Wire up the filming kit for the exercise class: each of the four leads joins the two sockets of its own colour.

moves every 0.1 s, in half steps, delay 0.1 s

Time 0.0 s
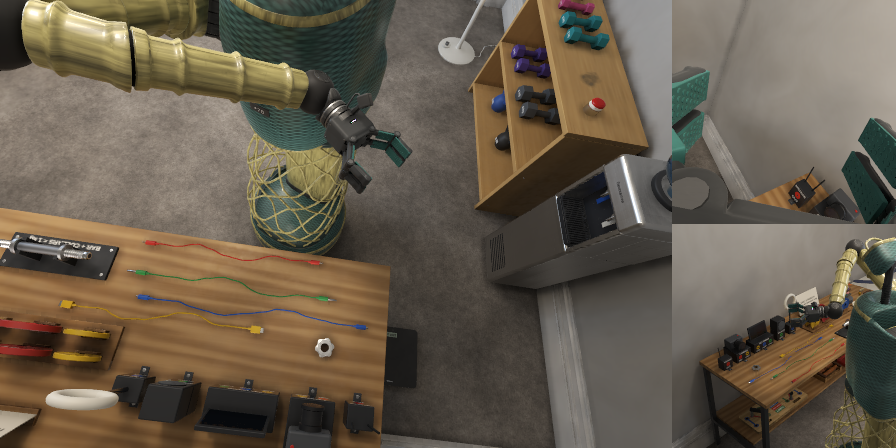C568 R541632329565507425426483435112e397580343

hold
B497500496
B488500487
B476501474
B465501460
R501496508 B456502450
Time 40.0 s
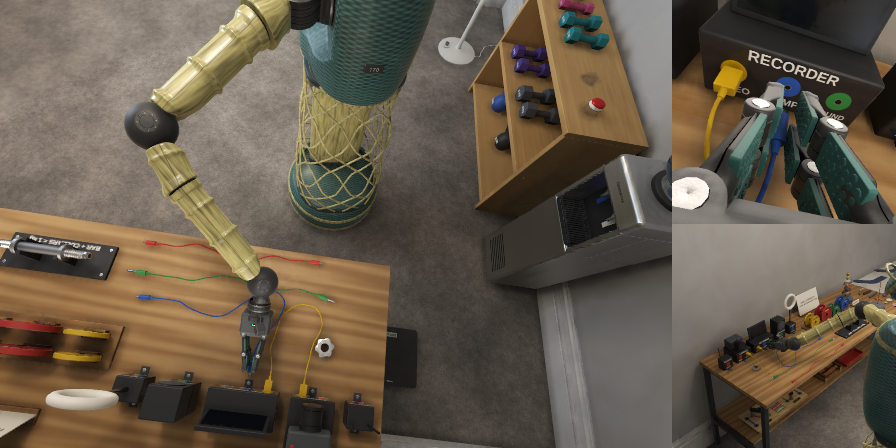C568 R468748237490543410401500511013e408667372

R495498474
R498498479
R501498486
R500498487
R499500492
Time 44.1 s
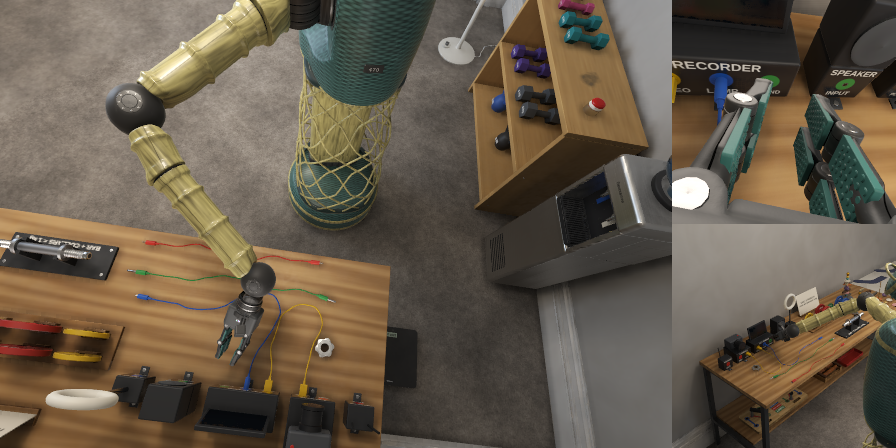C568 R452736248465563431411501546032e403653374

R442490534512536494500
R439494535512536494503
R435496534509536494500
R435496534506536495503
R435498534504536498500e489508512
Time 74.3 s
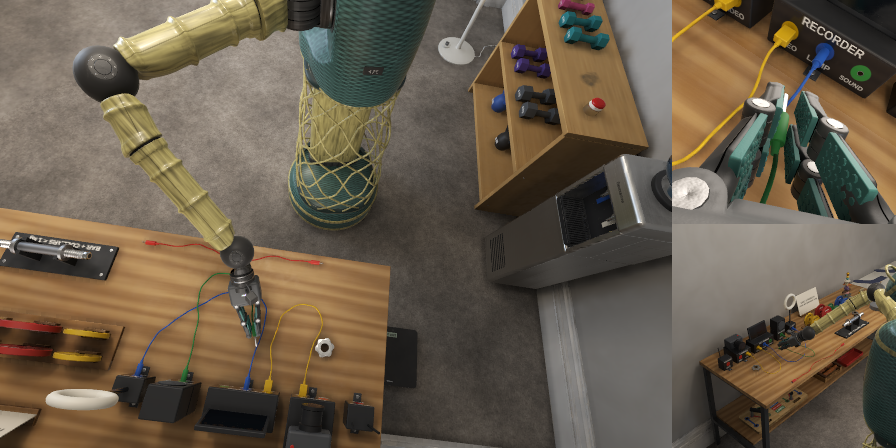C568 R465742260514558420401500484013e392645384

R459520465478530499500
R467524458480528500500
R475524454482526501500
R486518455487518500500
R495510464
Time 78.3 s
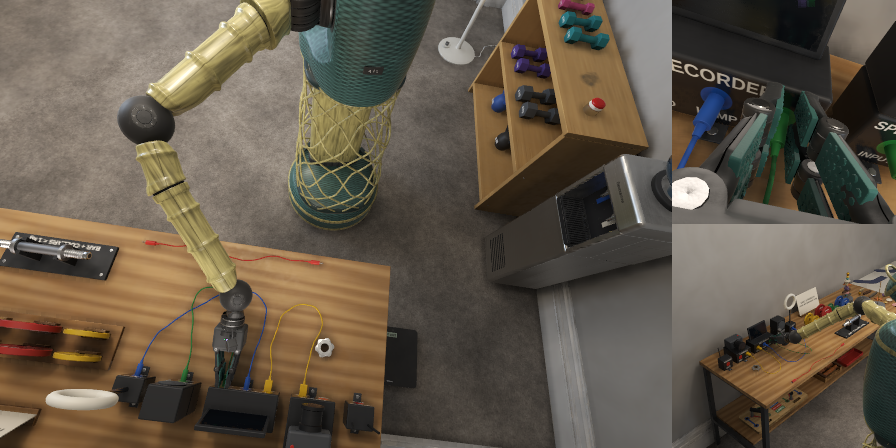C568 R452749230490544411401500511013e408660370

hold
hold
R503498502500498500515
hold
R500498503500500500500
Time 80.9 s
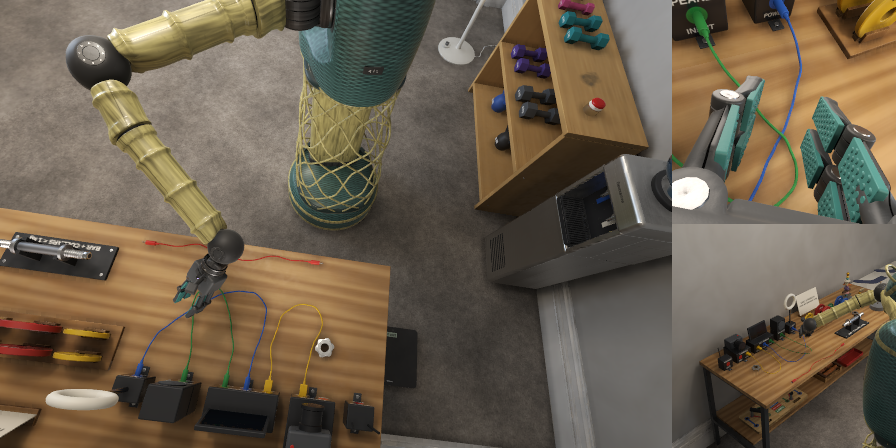C568 R421734282446571454435501576045e384641394

R440502575498538506500
R440504575497538508500
R444506573494538511500
R445508571495536514500
R446508570495536516500
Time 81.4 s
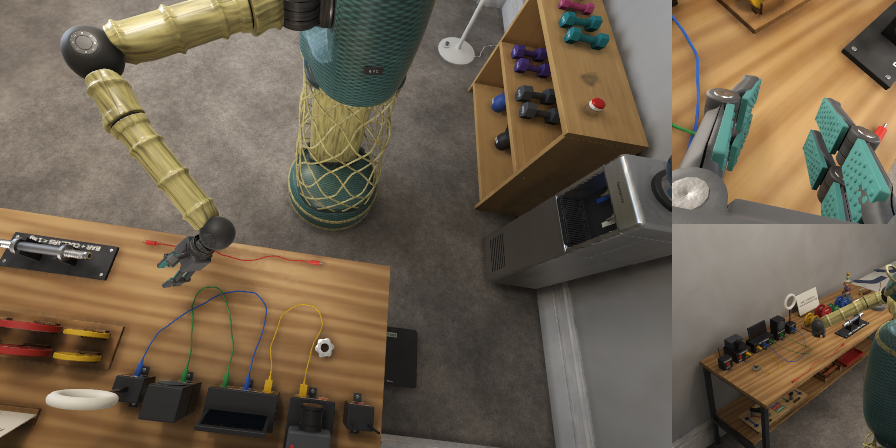C568 R405735302429565473464501593049e379644402

R446510567496534519500
R448514564497534520500
R448518561497534520500
R450522558499532522500
R451528553500530520500
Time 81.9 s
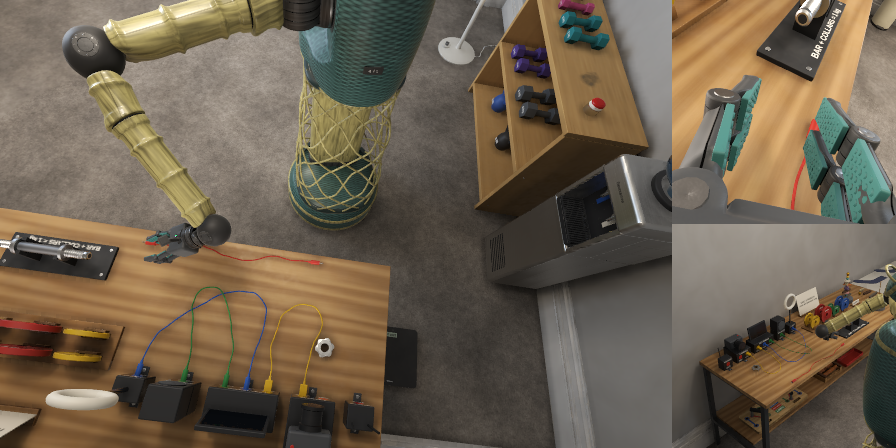C568 R390739319414551495495501600049e378647403

R463532537501522516500
R473532523501512508500
R487518510502506504500
hold
hold
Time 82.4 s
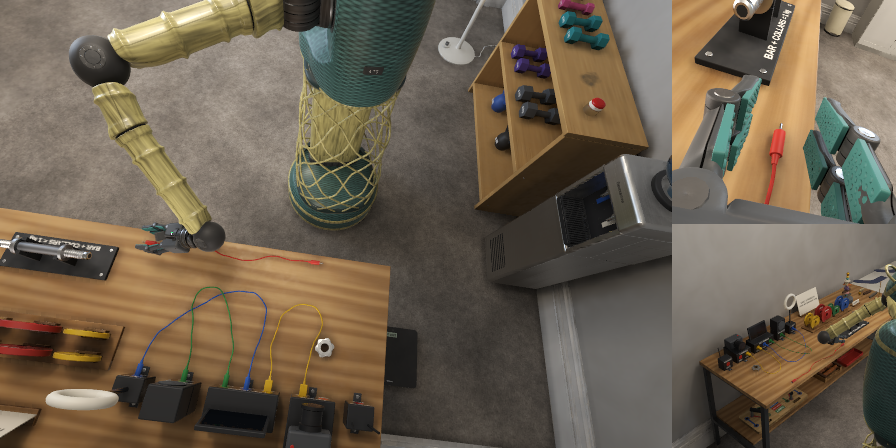C568 R382746326410542508509500600049e379650401

R494514505500500500476
R487532510
R487542510
R494540505e504524498
R498532503e504520498
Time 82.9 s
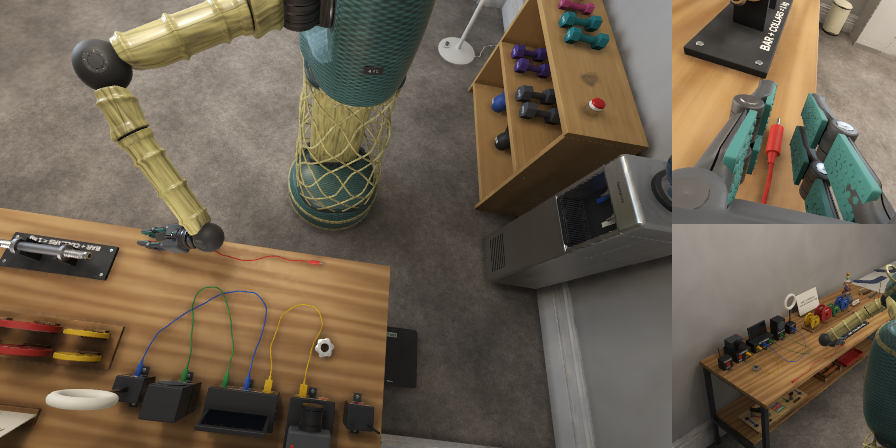C568 R380753328410542508509499600025e380654401

R500520503e505508494
R502512501
R502506501
R500502500498500499490
R500502500498500499490
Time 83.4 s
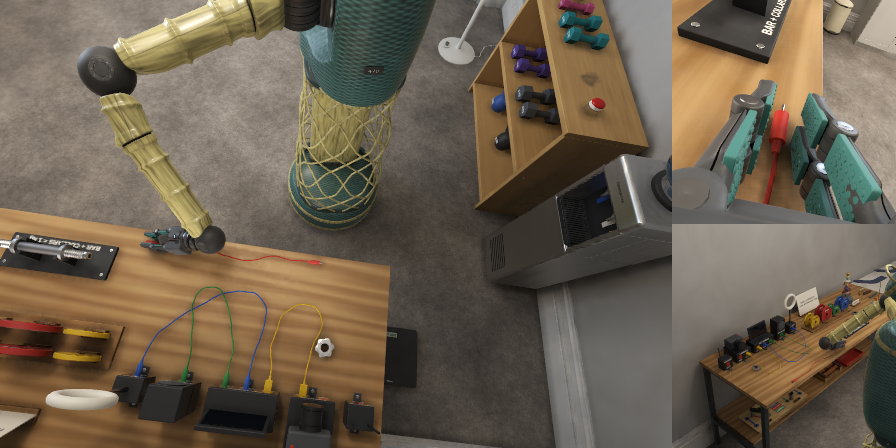C568 R380757328410542508509500600025e381655400

R500502500500500500482
R501502498
hold
hold
hold
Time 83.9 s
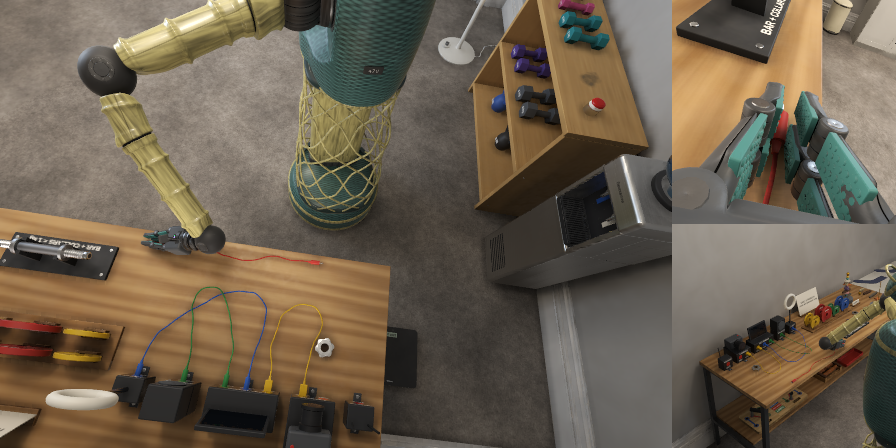C568 R380757329410542509509500600013e381655400

hold
R506484495498498499500
R514466491498496499500
R533454482500492497500
R555454473501486496500
R574460460500478493500
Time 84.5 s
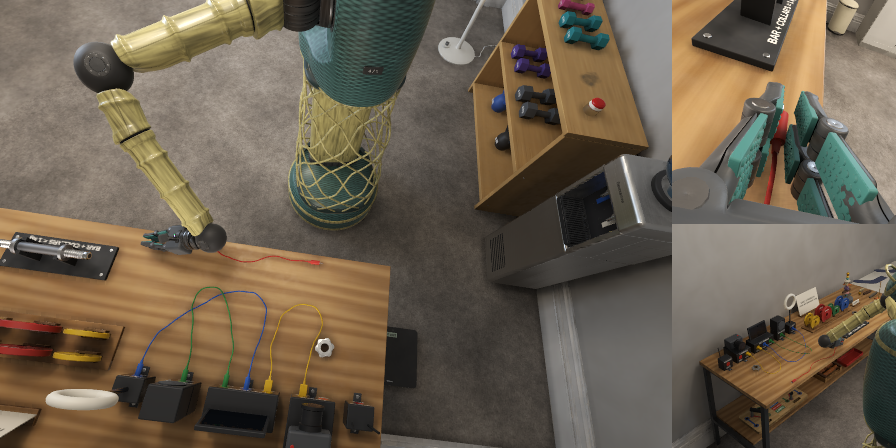C568 R385750325410544504504500600013e380651400

R585466453500474493500
R590472449500472493500
R592480449502472491500
R592482449502472491500
R595484449502472491500
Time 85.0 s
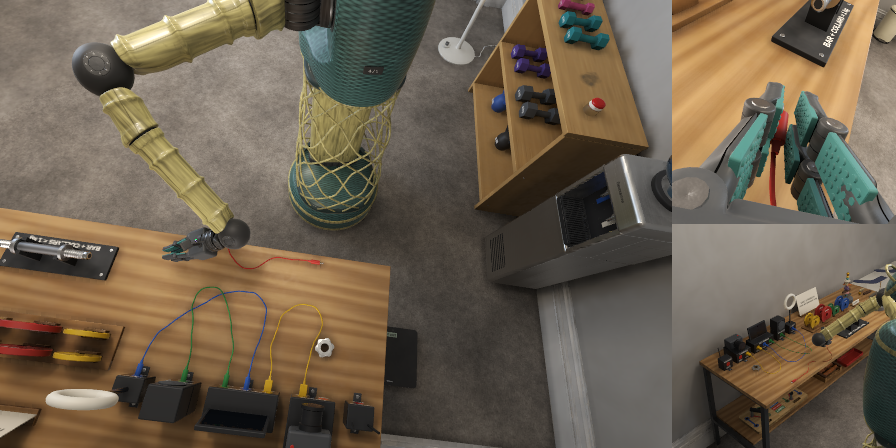C568 R408742312416551482479500598013e386648392

R594488450502472494500e530500463
R592492449502472494500
R592494449502472494500
R594494450501470496500
R594494450500470497500
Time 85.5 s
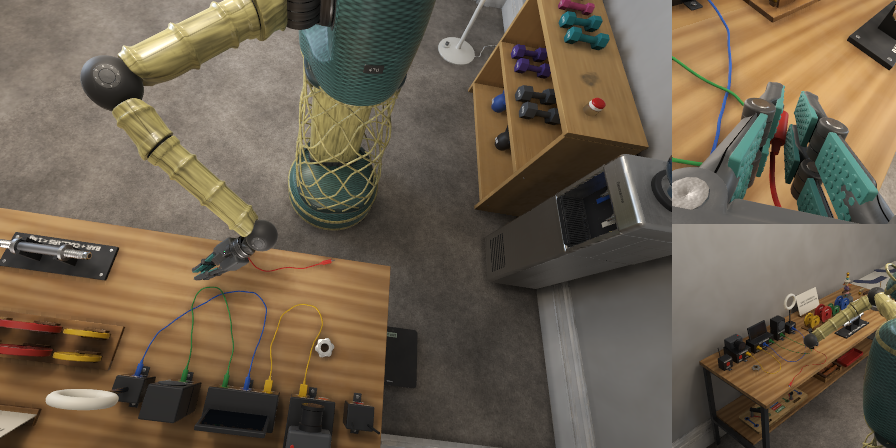C568 R434740298426556462454500589013e395647381

R594496450501472498500
R595496449501472498500
R595498449501472498500
R594498450498472499500
R594500450497470500500
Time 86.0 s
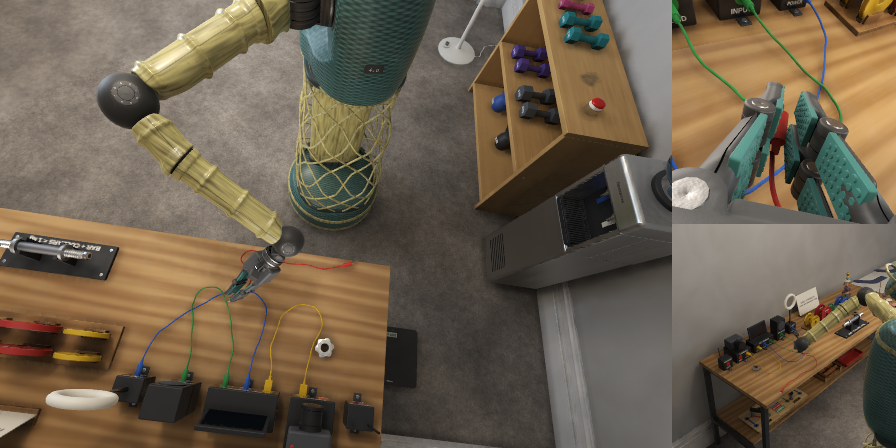C568 R460739283439557445433500574013e408646369

R595502449496470502500
R592502449496472502500
R592504449496472502500
R594506447496470502500
R594508447495470504500
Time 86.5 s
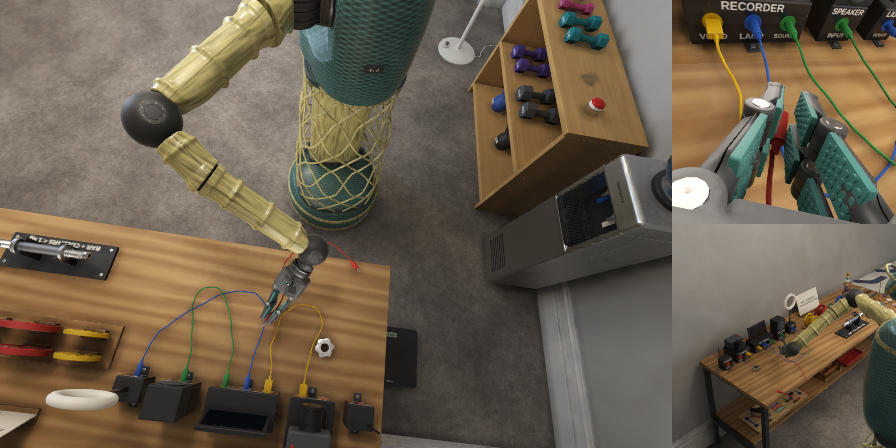C568 R485740269455554429415500553013e423646358

R594508447493472502500
R591510448492472501500
R589512447490470503500
R587514443490470503500
R582518439492472501500
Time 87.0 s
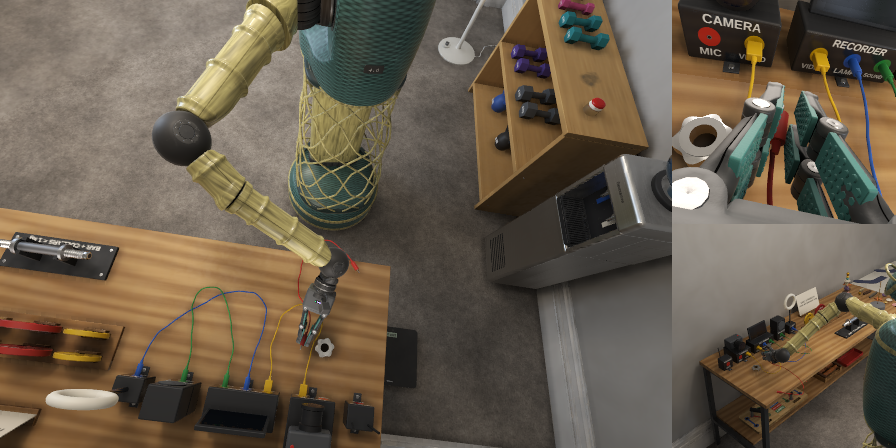C568 R511743254475548416404500529013e440650350

R567522440492476501500
R547522443493482500500
R524516448496488499500
R504510458
R497504478
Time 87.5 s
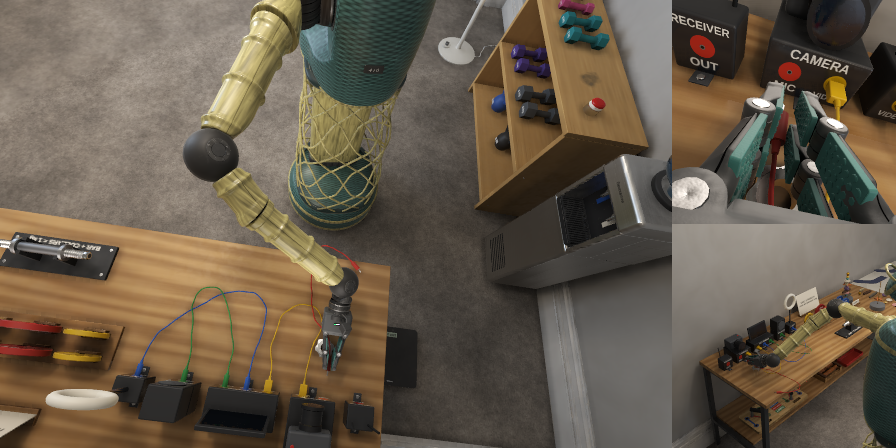C568 R524748238489543410401500512013e451656346

hold
hold
hold
hold
hold
hold
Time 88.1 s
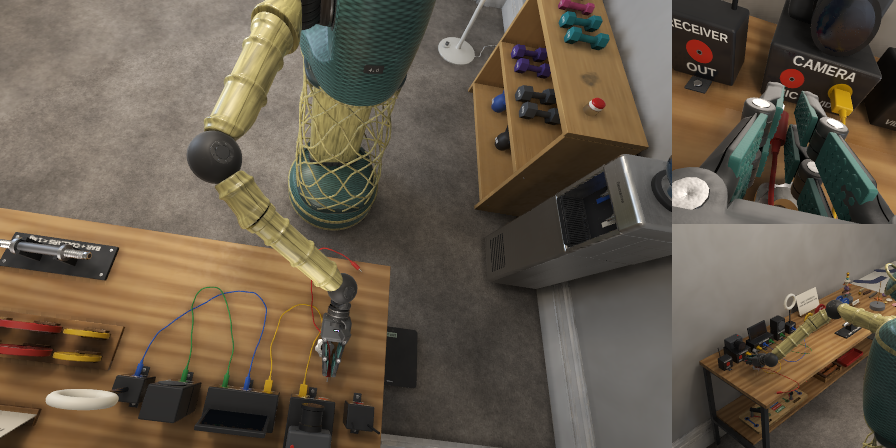C568 R524749236489543410401500512013e451656346

R498500499
R498500499500498500500
hold
hold
hold
R497498490
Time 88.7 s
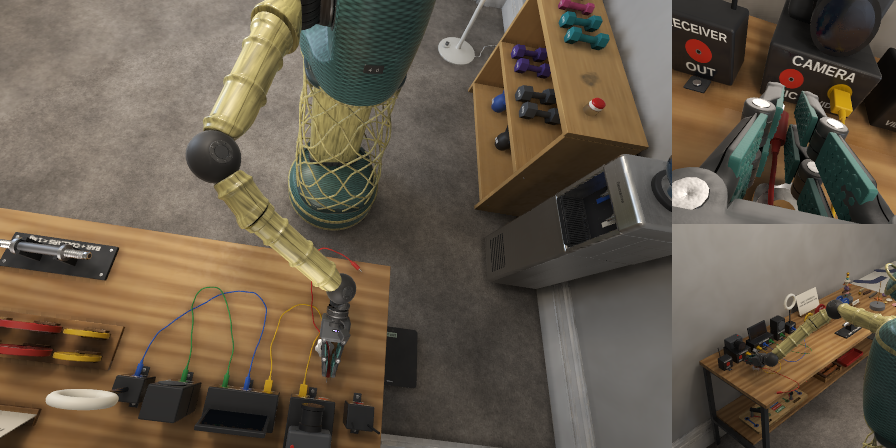C568 R524749236490543410401500511013e450656347

R494498481502502501500
R495498474
R494498471503502500500
R496498475
R498498479
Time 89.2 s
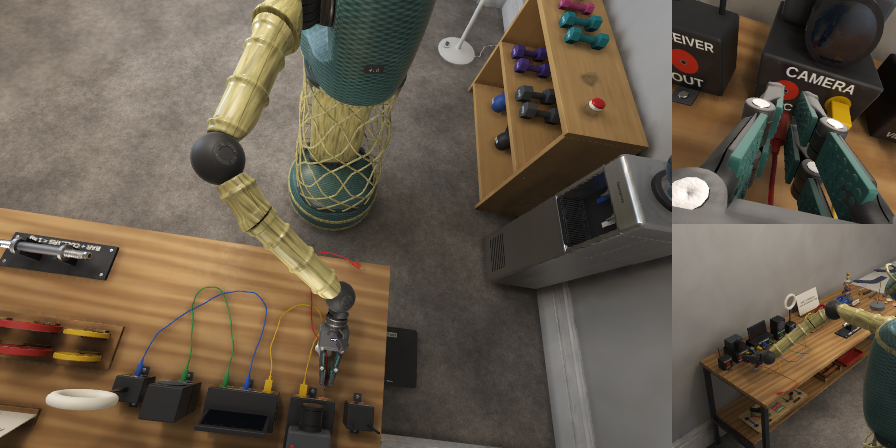C568 R522748229489544411401500512013e453656346

R497500483
R498500486
R499498492
R500498493
R499498492
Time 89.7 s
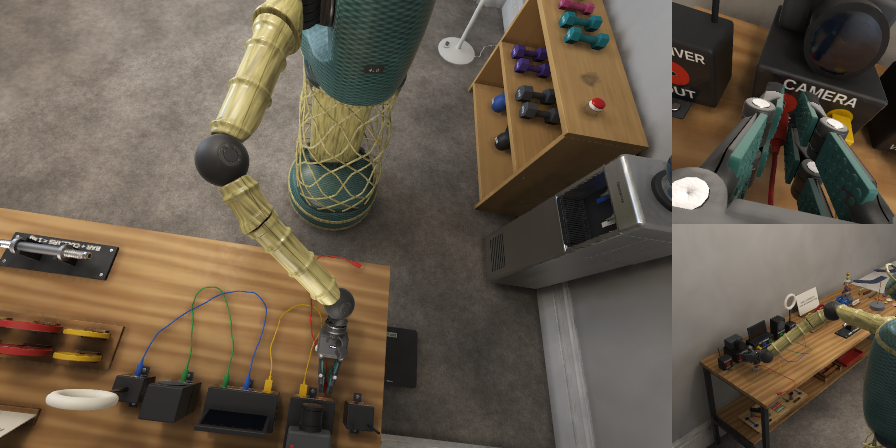C568 R521748226489544411401500513013e455657345

R500500490
R500500487
R499498484
R497498480
R498498479
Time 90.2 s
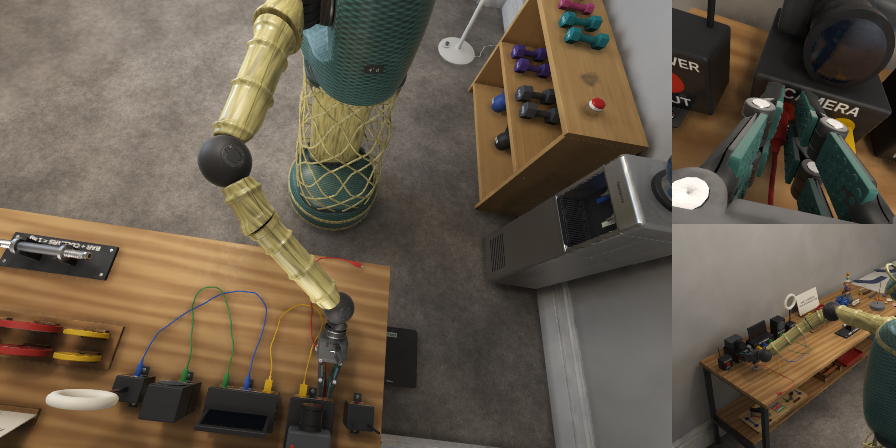C568 R521748223489545411401500512013e457657345

R496498475
R497498473
hold
hold
R497496488
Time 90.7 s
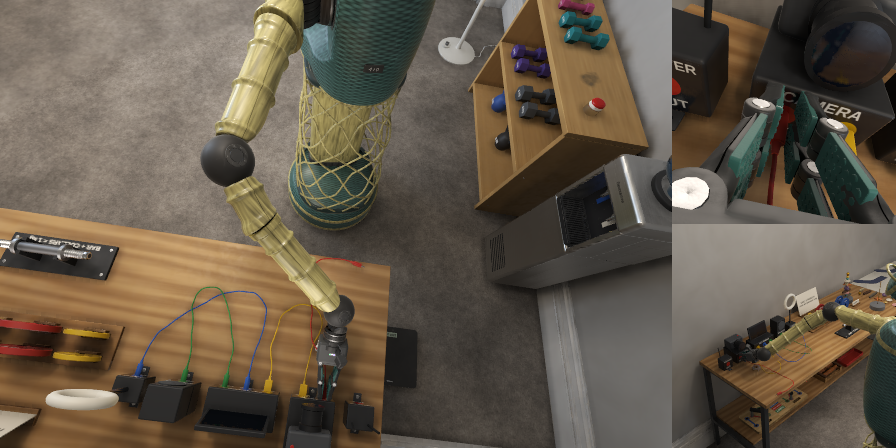C568 R521749222489547412401500512013e458657345

R498496496
R498496499
hold
R501496498
hold
hold
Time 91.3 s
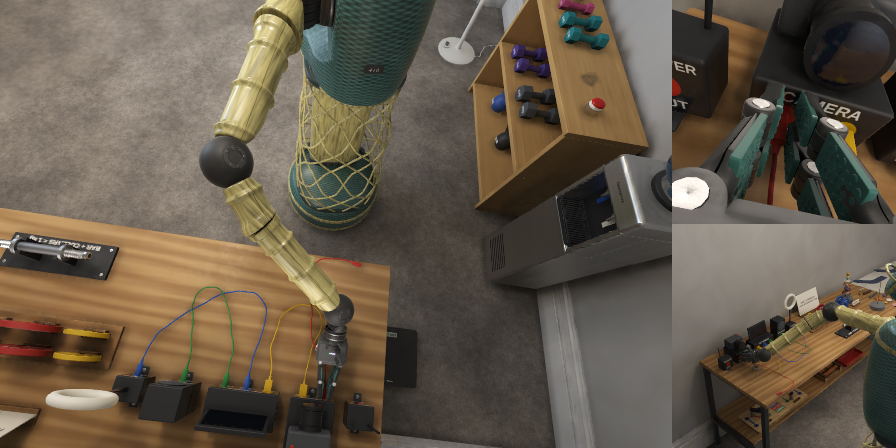C568 R521749222489545411401500512013e457657345

R500498500
R500498503500500500500
hold
R500500503
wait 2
R500500503500500500515
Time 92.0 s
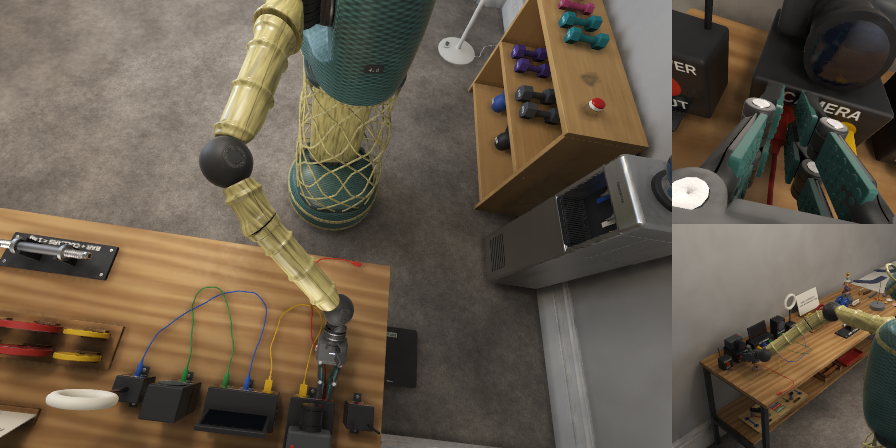C568 R521749222489545411401500512013e457657345

hold
hold
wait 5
R502498501
hold
hold
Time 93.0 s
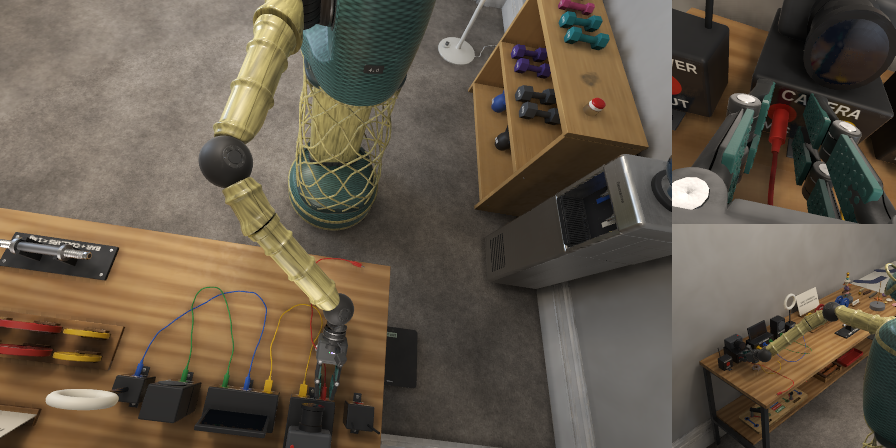C568 R521749222489545411401500512028e457657345

hold
R503484517
R507470535503498500500
R508458550508488499500
R509458559513480500500
R511462566517474500500
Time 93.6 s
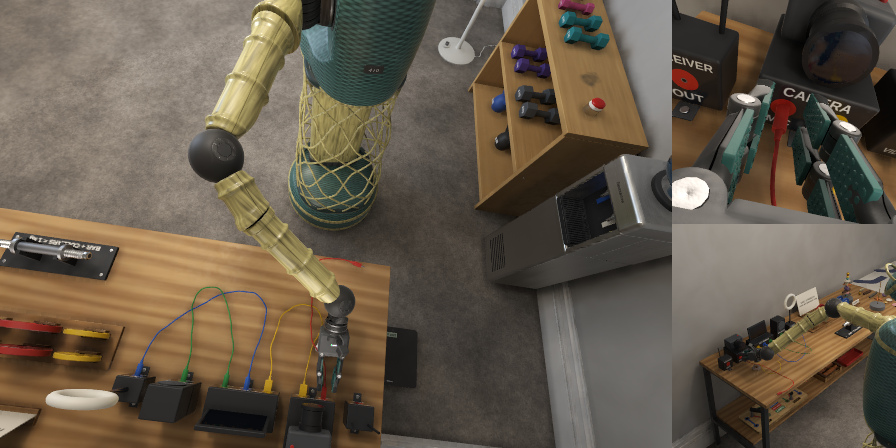C568 R522742231494548413400500506028e447648347

R512472568519470501503
R513476570519468501500
R514482575519468501504
R515486578518468503500
R515490581515466504504
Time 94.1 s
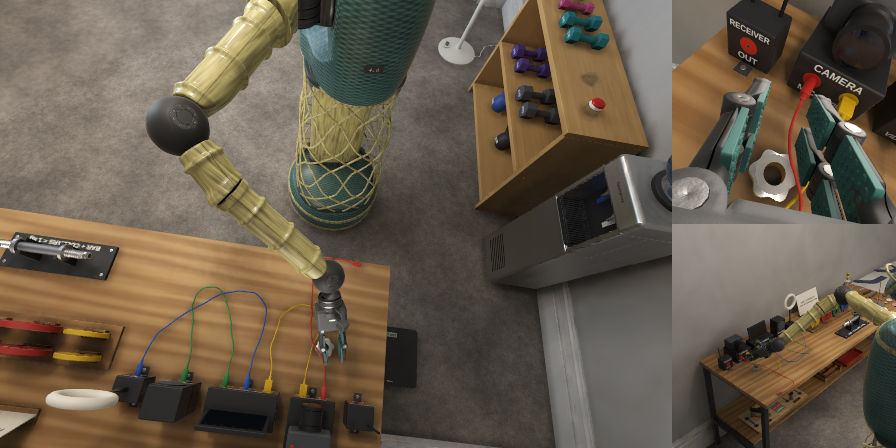C568 R526735250517562423402500479035e434633353

R517492582512466504500
R517494585509464504504
R516496586506464502500
R517500587503464500505
R516502586498464499500
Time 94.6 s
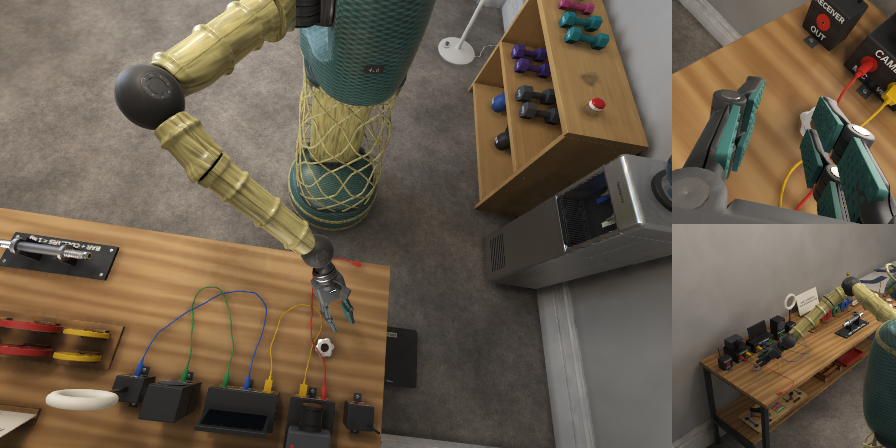C568 R530734273537568437414500449046e424624359

R516504586495464496500
R517506585495464494500
R517506582492464491500
R516508579491466488500
R517512577491466486503
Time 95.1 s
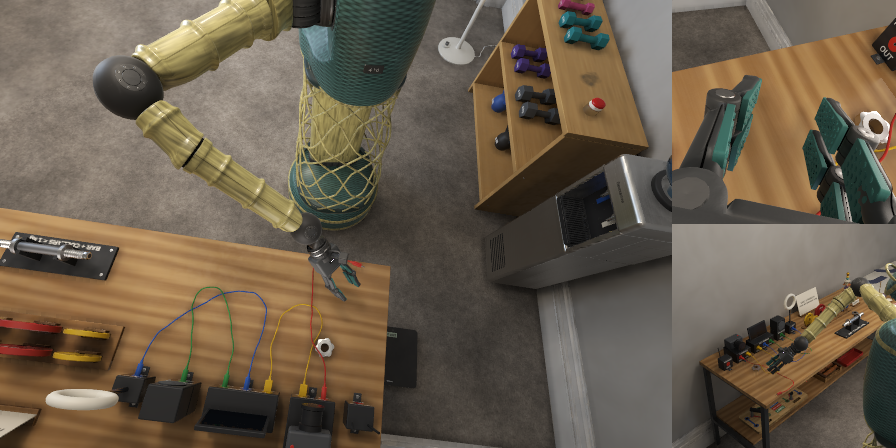C568 R535735296559562449435500424048e409633368

R520514574489468484500
R518518570490470483500
R520524564491470481500
R518528556493472482500
R517532540495480486500
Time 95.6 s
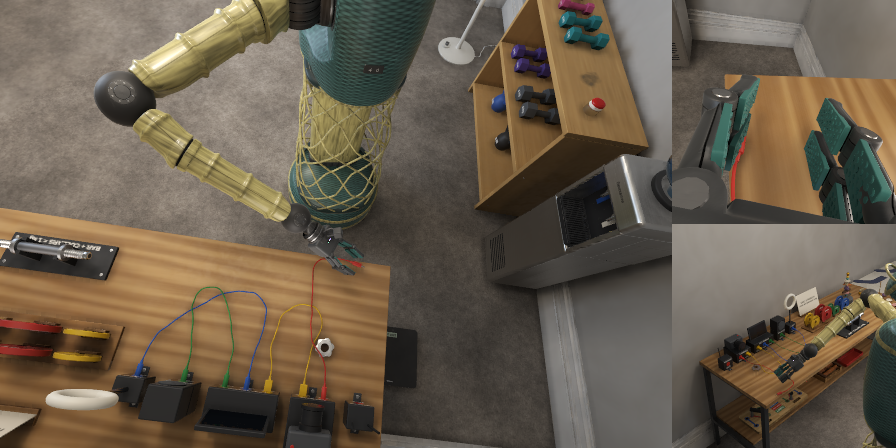C568 R540740315580548464459500409051e398656379

R518534523494488491500
R513526512496492495500
hold
hold
hold
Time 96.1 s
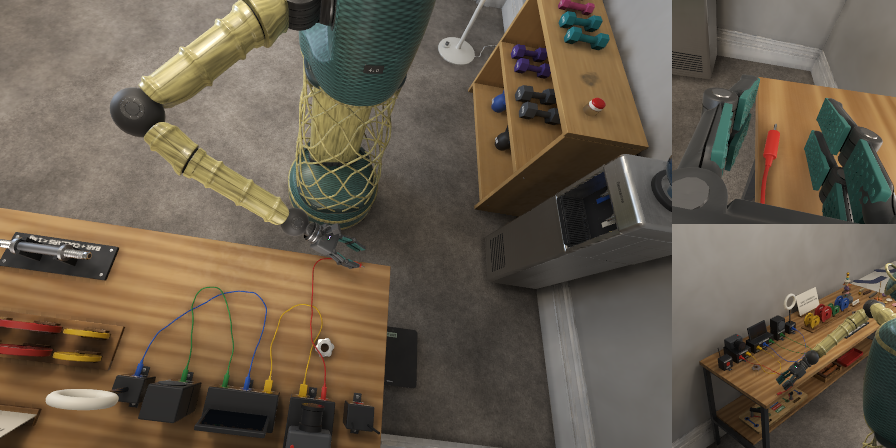C568 R543745319585542470467500406051e397666382

R508516496500500500473
R515534494
R512542494
R505540496
R503530500
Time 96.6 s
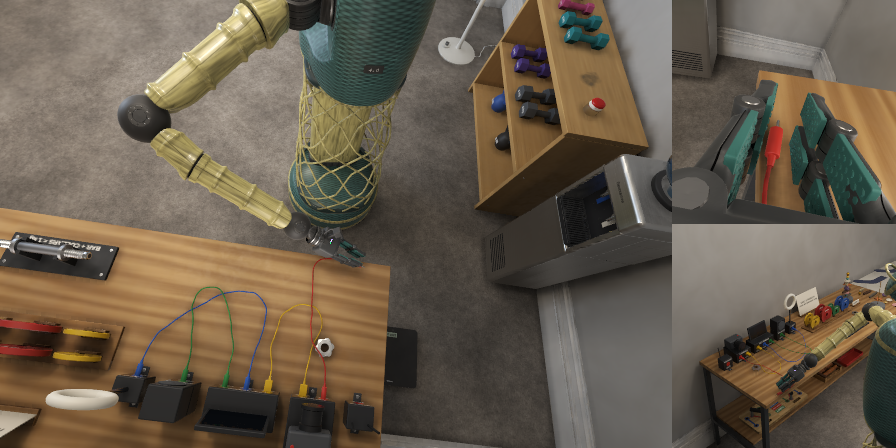C568 R545753318586542470467500406024e400674381

R502522501
R502512501
R502508501
R500502500
R500502500500500500482
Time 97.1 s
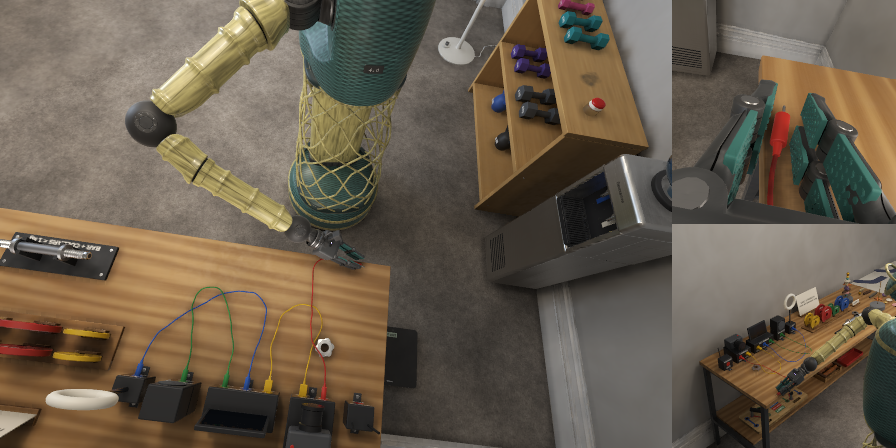C568 R545757318586542470467500406024e401677382

hold
hold
hold
hold
hold
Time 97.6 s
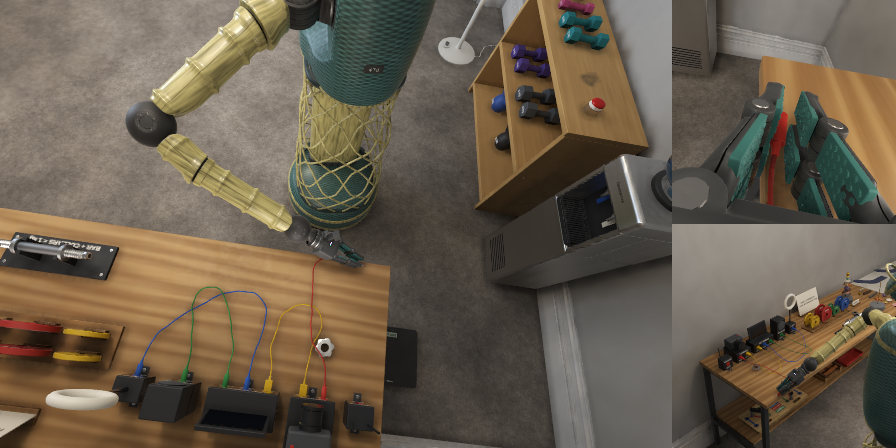C568 R545757318586542470467500406013e401677382

R501482496
R502464491500504503500
R503454480504512508500
R505452469506518512500
R507458458508524516500
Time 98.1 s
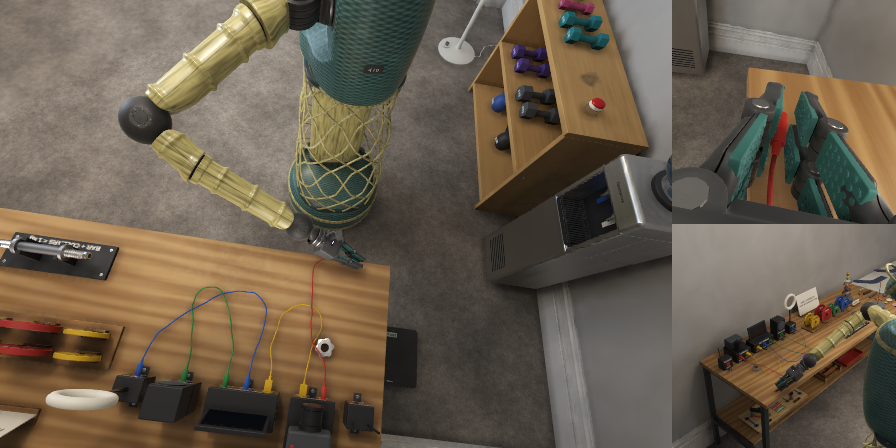C568 R546748314581547464460500409013e402665376

R506466448509528519500e551392438
R505472439509532519500
R505478436510532517500
R506482435512532514500
R507486430510534513500
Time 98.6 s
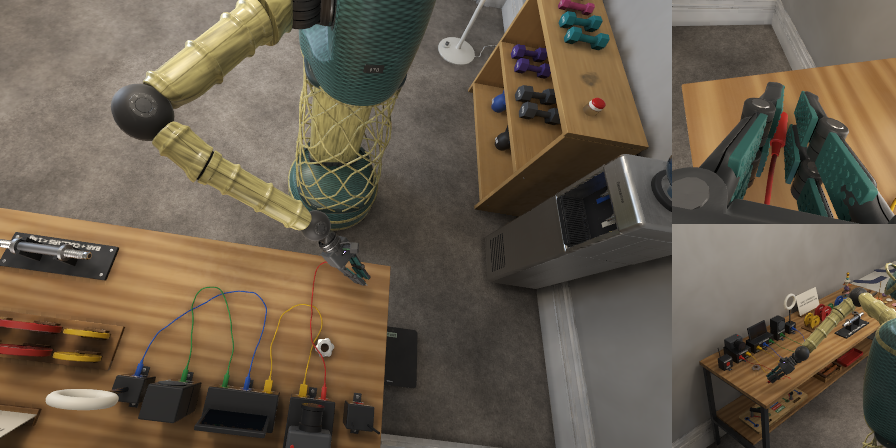C568 R547741297561561449435501424013e417641362

R508490429507536510500
R510492426507536508500
R510496426505536504500
R509498424502536501500
R509502424497536498500
